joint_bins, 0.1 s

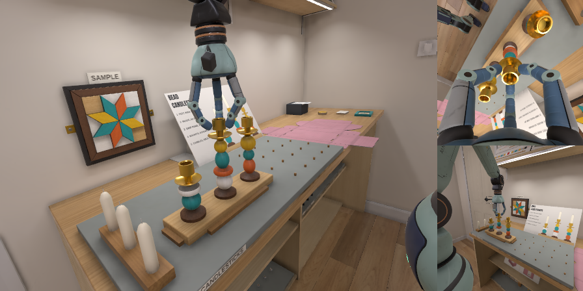R joints -14 12 113 -2 48 5, 405 99 1017, 0 0 -100, 98 18 0, 33, tips 0 -25 146, 21 12 146, -21 13 146. Torso joints 287. Base. Camera 87 421 1109, 68 -67 -31, -72 -69 -9

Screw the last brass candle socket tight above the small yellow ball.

128 128 127 129 129 84 60 128 128 128 128 128 128 128 128 128 128 128 128 128
